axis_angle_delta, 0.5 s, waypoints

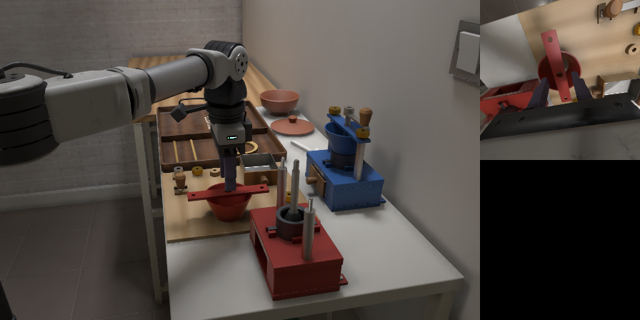R 739 86 944, 1 0 -100, -26 97 0, 44. Camera 810 -624 1328, -6 90 -44, 100 6 -1

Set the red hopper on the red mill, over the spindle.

position: 0.0 -0.1 -3.5
